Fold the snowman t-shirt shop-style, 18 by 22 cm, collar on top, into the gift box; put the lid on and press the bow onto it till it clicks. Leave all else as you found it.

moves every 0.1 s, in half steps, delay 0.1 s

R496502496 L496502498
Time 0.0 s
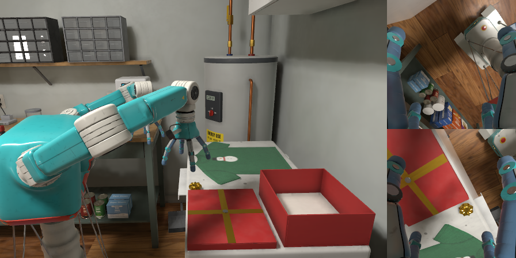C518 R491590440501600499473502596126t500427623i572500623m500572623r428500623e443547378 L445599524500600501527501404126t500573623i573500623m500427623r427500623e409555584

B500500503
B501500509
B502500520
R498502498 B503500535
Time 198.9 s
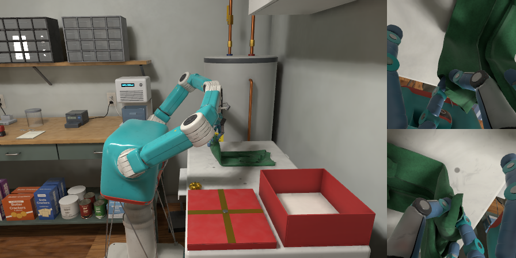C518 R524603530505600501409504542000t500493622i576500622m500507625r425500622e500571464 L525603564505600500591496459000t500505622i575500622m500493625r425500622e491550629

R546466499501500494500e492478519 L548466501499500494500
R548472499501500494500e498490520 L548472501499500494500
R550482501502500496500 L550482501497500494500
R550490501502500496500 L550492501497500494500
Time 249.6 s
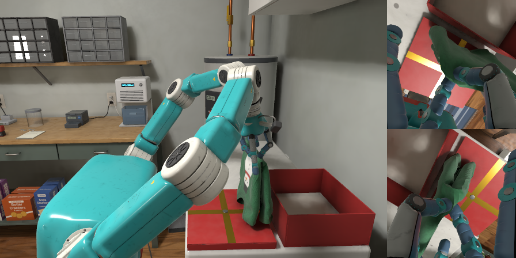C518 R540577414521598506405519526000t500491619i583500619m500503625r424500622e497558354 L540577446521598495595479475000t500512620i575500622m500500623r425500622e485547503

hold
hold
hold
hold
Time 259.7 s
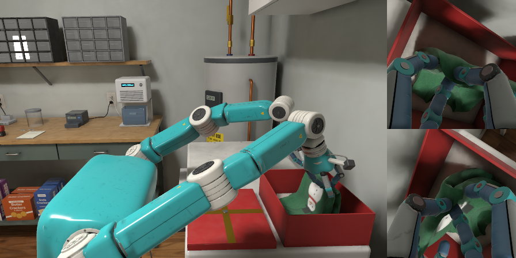C518 R593603413544590509413540529000t500491619i530500623m500502624r424500622e508581382 L593602446544589492586455474000t500512620i530500623m500500623r425500622e508572486

R514524498502502496500e516508476 L514526498502500496500
R514530498e510514479 L514530500
R514528500502502498500 L514526502500502496500
R512528501500502496500 L512528499500502496500
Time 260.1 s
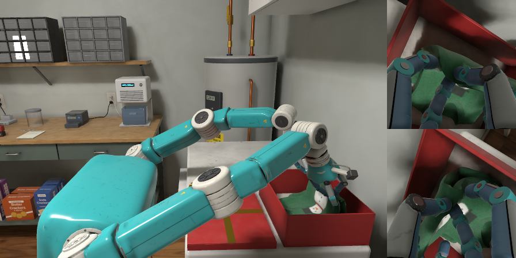C518 R597609413546588509414541531000t500491619i530500623m500502624r424500622e510584378 L596609446546588492584453473000t500512620i530500623m500500623r425500622e510574487

R510530501500502496500 L510530501502500496500
R510526499 L510526499
R510522499502500498500 L508522499500502498500
R506516501 L506518501500502498500
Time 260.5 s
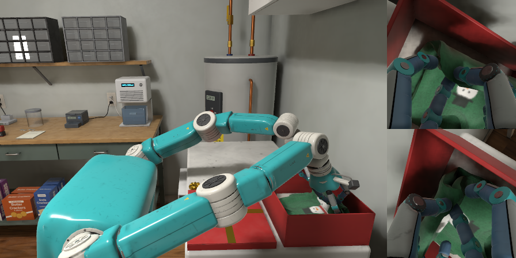C518 R599616413548588509415543532000t500491619i530500623m500502624r424500622e512587375 L599616446548587492583452472000t500512620i530500623m500500623r425500622e511577487

R504510500500502498500 L504512502
R500504498 L502504500500500498500
R498500500
hold
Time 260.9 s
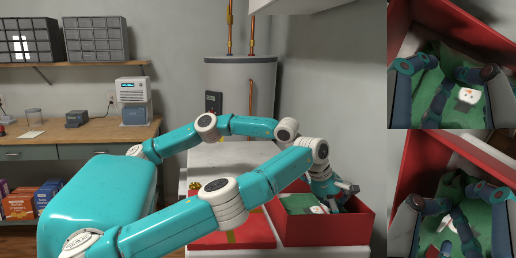C518 R600617413548587508416543532000t500491619i530500623m500502624r424500622e512588374 L600618446549587492583451472000t500512620i530500623m500500623r425500622e512578488

hold
hold
hold
R494490501 L494488501
R490480499500498500500 L488480499
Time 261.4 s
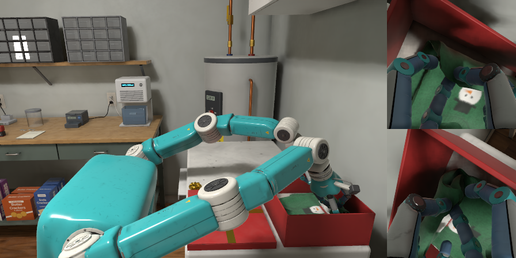C518 R600617413548587508416543532000t500491619i530500623m500502624r424500622e512587374 L600617446549587492583451472000t500512620i530500623m500500623r425500622e512578488

R484470500 L484470500500498502500
R482466500 L480466500
R482464498 L480464498e486476502
R480464500498498502500 L480464500e486474502
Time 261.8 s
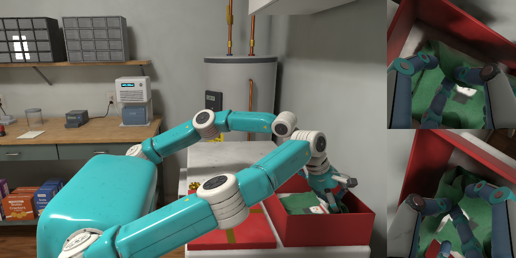C518 R597611413548587509416543532000t500491619i530500623m500502624r424500622e511583371 L596611446548587492583452473000t500512620i530500623m500500623r425500622e509573489

R478464500 L480464500498498502500
R478464502 L478466500
R480464498 L478466500
R480464498500498502500 L478464500500500502500
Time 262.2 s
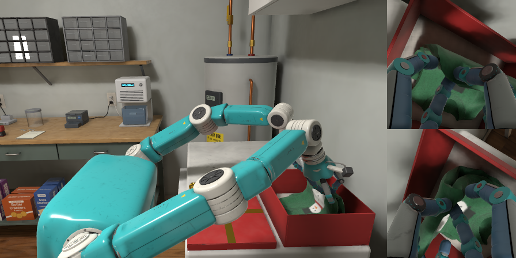C518 R592604413547588509415543530000t500491619i530500623m500502624r424500622e510579370 L592604446547588492584453474000t500512620i530500623m500500623r425500622e507569490

R478464500 L480462500
R478466500498500502500 L480464500498498502500
R478464498498500502500 L478464500
R478464500500498502500 L476466501500500502500
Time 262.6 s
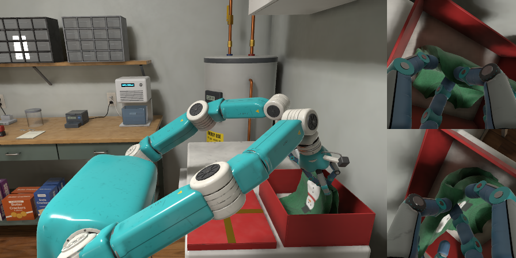C518 R588597413545589508414541530000t500491619i530500623m500502624r424500622e508575370 L588597446546589492585454475000t500512620i530500623m500500623r425500622e504565490

R478466500500498502500 L476466499500500502500
R476468499 L478468498
R474468501498500502500 L476468503500498502500
R474468499498500504500 L474466501500498504500
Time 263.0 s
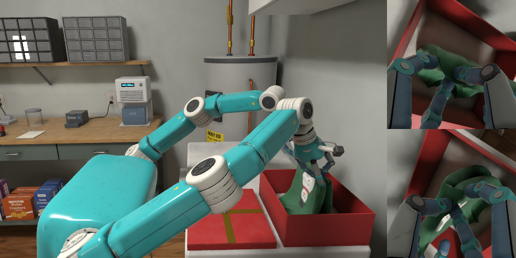C518 R583590413544589508413540529000t500491619i530500623m500502624r424500622e506572369 L583590446544589492586455475000t500512620i530500623m500500623r425500622e502562490

R474466501498498504500 L474466499501500506500
R474464501498498504500 L472466499501500506500
R472466499498498504500 L470466499500498504500
R470468501498498504500 L470468501500498504500
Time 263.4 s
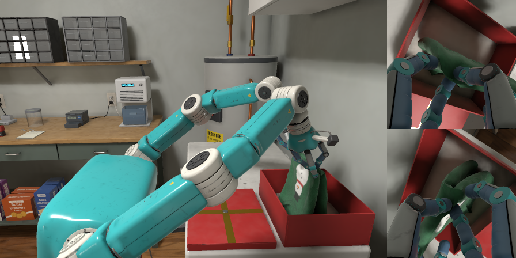C518 R578584413541591508411537527000t500491619i530500623m500502624r424500622e504568371 L577584446541591493588459476000t500512620i530500623m500500623r425500622e500559489

R470474499498500504500 L470474499501498506500
R468480499499500506500 L470480499501498506500
R466488500497500510500e490486497 L468488499501500510500
R466494502498498514500e490490505 L464494502502500514500
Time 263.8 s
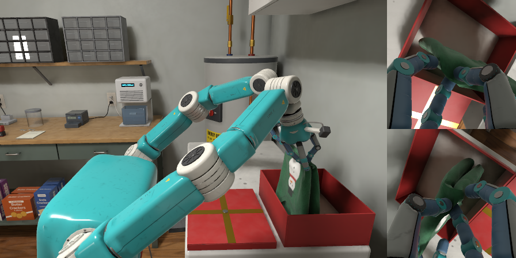C518 R571580413536593507409533526000t500491619i530500623m500503625r424500622e502565370 L571580446536593494590464476000t500512620i530500623m500500623r425500622e497557489

R466496502498500516500e493498507 L466498502502500514500
R470498499498500514500e495498507 L470498499502500514500
R474498499499500512500e498498502 L474498499501500512500
R480498500499500508500 L480498500501500508500
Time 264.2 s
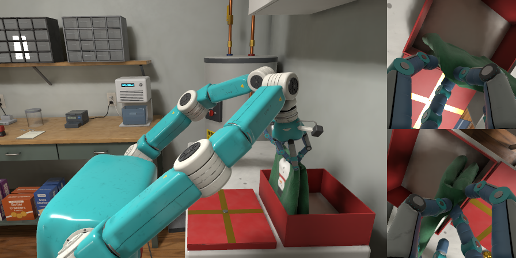C518 R565580413526596506406524526000t500491619i530500623m500503625r424500622e501564372 L564580446526596495593473476000t500512620i530500623m500500623r425500622e497556489

R490498499 L490496501500500504500
L496498500
hold
hold
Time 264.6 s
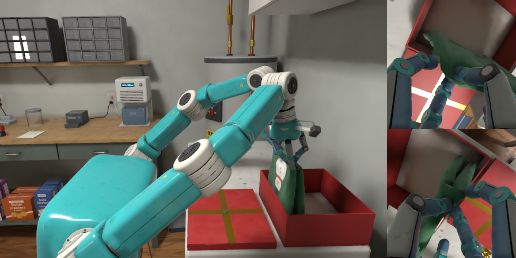C518 R564580413524597505406522526000t500491619i530500623m500503625r424500622e501564371 L563580446524597495594475476000t500512620i530500623m500500623r425500622e497556489

hold
L498496500
hold
hold
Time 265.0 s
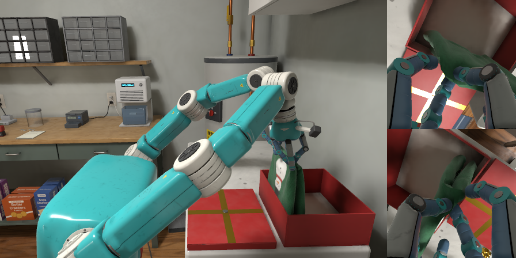C518 R564580413524597505406522526000t500491619i530500623m500503625r424500622e501564371 L563580446525597495594475476000t500512620i530500623m500500623r425500622e497556489

hold
hold
hold
hold
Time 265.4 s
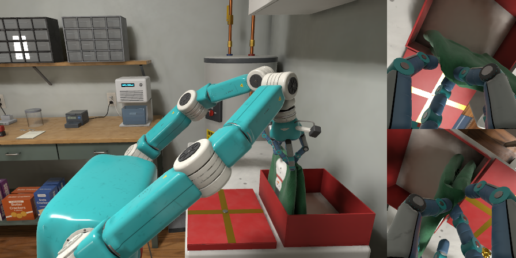C518 R564580413524597505406522526000t500491619i530500623m500503625r424500622e501564371 L563580446525597495594475476000t500512620i530500623m500500623r425500622e497556489

hold
hold
hold
hold
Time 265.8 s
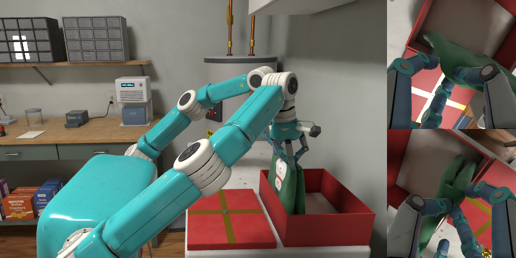C518 R564580413524597505406522526000t500491619i530500623m500503625r424500622e501564371 L563580446525597495594475476000t500512620i530500623m500500623r425500622e497556489

hold
hold
hold
hold
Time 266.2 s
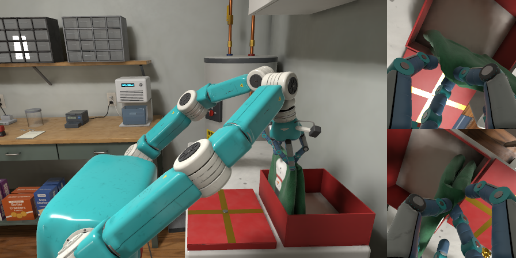C518 R564580413524597505406522526000t500491619i530500623m500503625r424500622e501564371 L563580446525597495594475476000t500512620i530500623m500500623r425500622e497556489

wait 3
L498498500
R496504500 L498504500
R496510500500500502500 L498510500500500502500
R498518500 L498518500
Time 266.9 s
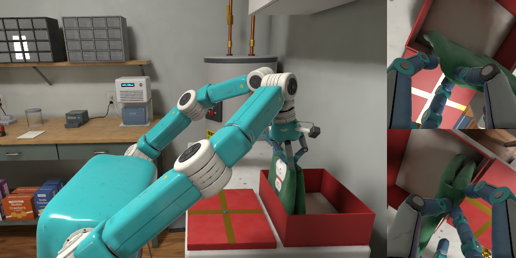C518 R563582413524597505406522526000t500491619i530500623m500503625r424500622e501565370 L563582446524597495594475476000t500512620i530500623m500500623r425500622e497556490

R500524500500500502500 L498524500500500502500
R500526500 L498526500500500502500
R498526500 L498526500
R500524500 L500526500
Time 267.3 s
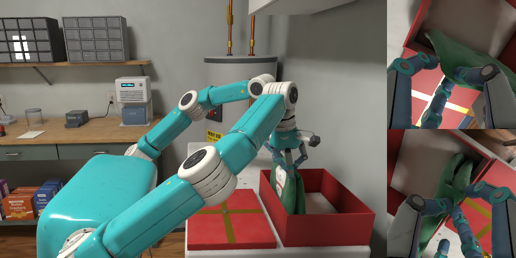C518 R564588413523597505406521526000t500491619i530500623m500503625r424500622e504567365 L563588446523597495594477475000t500512620i530500623m500500623r425500622e498557493

R502524500 L502524500
R508522499 L508520501498500498500
R514518498502500498500 L514518500498500496500
R520516500502500496500 L520516500498500496500
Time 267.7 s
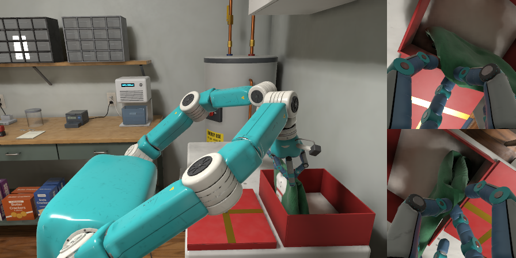C518 R566593413523597506406521526000t500491619i530500623m500503625r424500622e506569363 L565593446524597494594475476000t500512620i530500623m500500623r425500622e499559495

R524516499502500496500 L524516499498500496500
R524516499502500496500 L524516501500500496500
R520516500502500496500 L520514502499500494500
R520514500501500494500 L520514500499500494500
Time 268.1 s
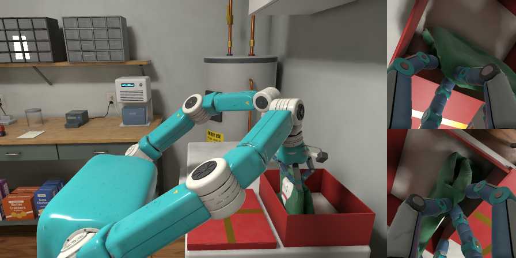C518 R571597413526596507406524526000t500491619i530500623m500503625r424500622e507572363 L571597446527596493593472476000t500512620i530500623m500500623r425500622e502561495

R520514502499502494500 L520514500499500494500
R520516502500502496500 L522514500502502496500
R520514500500502496500 L520514500502502496500
R520512498501500494500 L518514500500500496500
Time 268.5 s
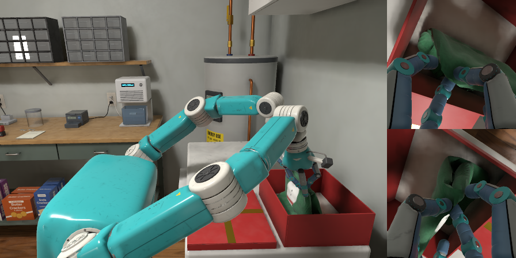C518 R576601413530595507408527527000t500491619i530500623m500503625r424500622e509575365 L576601446530595494592469475000t500512620i530500623m500500623r425500622e504564494

R516510500501500494500 L518510502499500494500
R514506498 L514506500
R510504499 L508504499
hold
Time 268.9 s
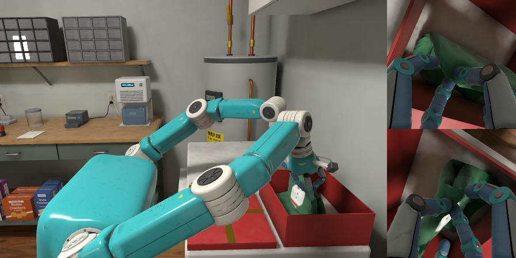C518 R580604413532594507408529527000t500491619i530500623m500503625r424500622e509577365 L579604446532594493591467475000t500512620i530500623m500500623r425500622e505566493

L500498500
hold
hold
R498498500
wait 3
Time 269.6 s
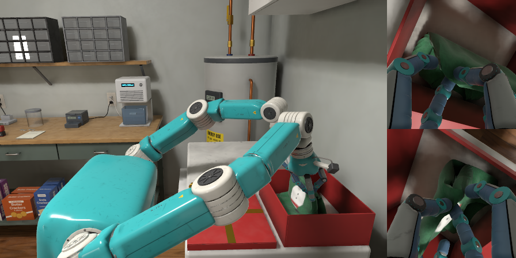C518 R580604413532594507408529528000t500491619i530500623m500503625r424500622e509577365 L579604446532594493591467475000t500512620i530500623m500500623r425500622e505566493

hold
hold
hold
hold
hold
R498496500
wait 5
R504500500500500498500 L502500500500500498500
R508506499 L508506501
R514512500502502496500 L514512500500500496500
R518514500 L518514500499502494500
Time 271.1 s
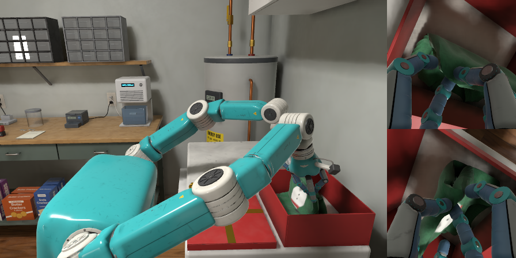C518 R582606413534594508409530528000t500491619i530500623m500503625r424500622e510578366 L581606446534594493590466474000t500512620i530500623m500500623r425500622e506567493

R520514498502502496500 L520514500
R520516500501500494500 L520516502500500496500
R518518500e503508506 L520516500499500494500
R518516500502502496500 L518514500499502494500e506508495
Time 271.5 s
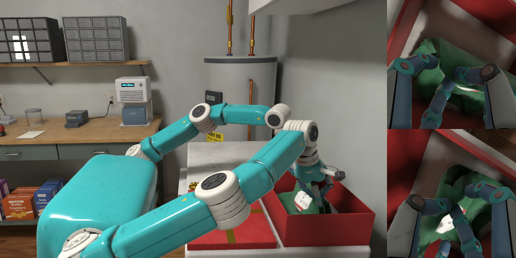C518 R586610413536593508410533529000t500491619i530500623m500503625r424500622e511580367 L586610446537593492589462474000t500512620i530500623m500500623r425500622e508570492

R518512500501502494500 L518514502500502496500e503508492
R518516498501502494500 L518516500499500494500e506508495
R518516500501502494500 L518518500499500494500e510514499
R518516502499500494500 L516516502499500494500
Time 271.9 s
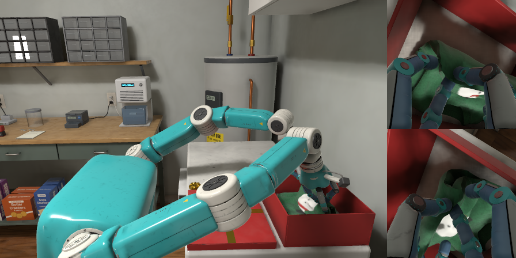C518 R591614413540591509412536531000t500491619i530500623m500503625r424500622e512583368 L591614446540591492587459473000t500512620i530500623m500500623r425500622e509572491

R518518500499500494500 L516516500501502492500
R516518498501502494500 L518516498501502492500
R516516500501502492500 L518518500501500494500
R518516500501502492500 L518518500499500494500
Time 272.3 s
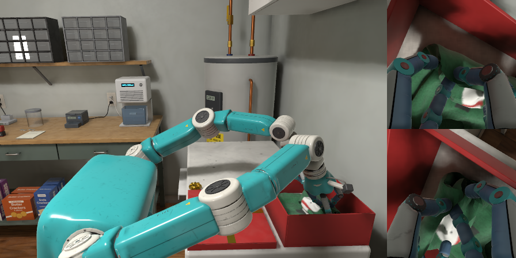C518 R595618413545589509414540531000t500491619i530500623m500503625r424500622e513586368 L595618446545589492585455472000t500512620i530500623m500500623r425500622e510575491

R518518500501502494500 L516516500499500492500
R518516498499502494500 L516516500501500492500
R516516500499500492500 L516518500501500494500
R516518500501500492500 L518518500499500494500
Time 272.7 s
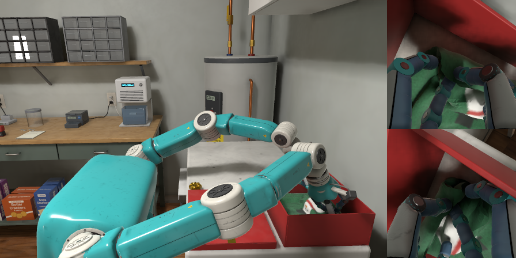C518 R599622413549587509416544532000t500491619i530500623m500502624r424500622e514589369 L599623446549587492582451472000t500512620i530500623m500500623r425500622e512578490

R518518498501500492500 L518516500499500492500
R518516500499500492500 L518516500499500492500
R516514500499500494500 L516514500499500492500
R514514500499500494500 L514512500499498494500
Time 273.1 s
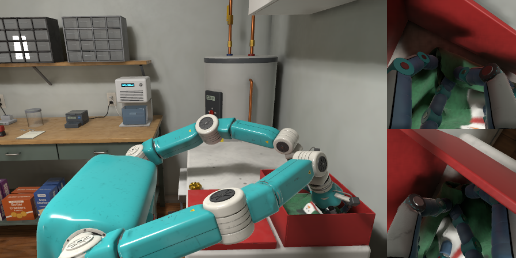C518 R604627413553584509419548532000t500491619i530500623m500502624r424500622e515592370 L603627446554584492579446472000t500513620i530500623m500500623r425500622e513581490

R510508499499500494500 L510510501502498496500
R506506499 L508506499502500496500
hold
R500498502
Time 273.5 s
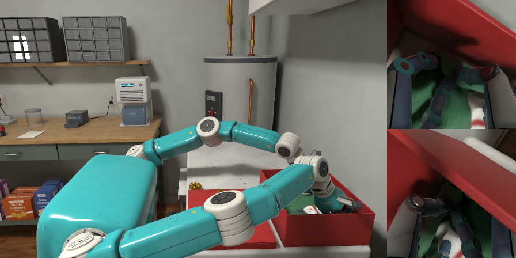C518 R606629413555583509420550532000t500491619i530500623m500502624r424500622e515594370 L605629446556583492578444472000t500513620i530500623m500500623r425500622e514582488

L498496502
hold
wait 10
Lt500496497
Lt500516503
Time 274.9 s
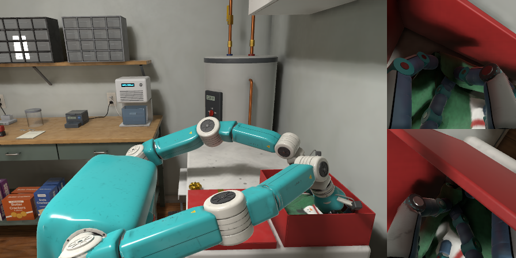C518 R606629413555583509420550532000t500491619i530500623m500502624r424500622e515594371 L605629446556583492578444472000t500513620i530500623m500500623r425500622e514582489

hold
Lm500524455
hold
hold
